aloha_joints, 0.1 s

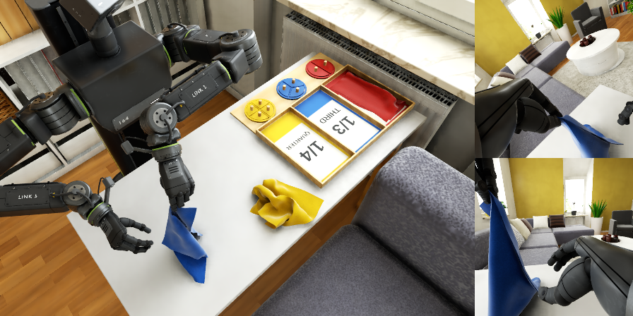R joints 108 87 -129 143 -4 -44 140, 467 -228 117, 53 58 -63, 84 -45 30, 34, tips 12 16 104, 20 63 105, 5 62 105, -8 34 56, -18 33 50. L joints 111 8 -91 95 66 -68 83, 513 -145 238, 12 -22 -97, -95 27 -18, 0, tips 9 -37 104, 15 -42 105, 5 -38 53, -9 -36 47, -18 -35 43. Torso joints 513. Base. Camera 896 -265 926, -45 37 -81, 69 73 -5
[1.930, 0.132, -1.591, 1.653, 1.154, -1.190, 1.441, 0.00, 0.009, -0.037, 0.104, 0.015, -0.042, 0.105, 0.005, -0.038, 0.053, -0.009, -0.036, 0.047, -0.018, -0.035, 0.043, 1.887, 1.510, -2.259, 2.487, -0.069, -0.774, 2.446, 0.42, 0.012, 0.016, 0.104, 0.020, 0.063, 0.105, 0.005, 0.062, 0.105, -0.008, 0.034, 0.056, -0.018, 0.033, 0.050, 0.513, 0.000, 0.000, 0.000]

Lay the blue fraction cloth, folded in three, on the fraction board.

[1.935, 0.132, -1.586, 1.649, 1.161, -1.193, 1.435, 0.00, 0.014, -0.055, 0.096, 0.018, -0.023, 0.096, 0.005, -0.037, 0.053, -0.009, -0.036, 0.047, -0.018, -0.034, 0.044, 1.869, 1.481, -2.246, 2.495, -0.089, -0.824, 2.538, 0.42, 0.012, 0.016, 0.104, 0.020, 0.063, 0.105, 0.005, 0.062, 0.105, -0.008, 0.034, 0.056, -0.018, 0.033, 0.051, 0.510, 0.000, 0.000, 0.000]
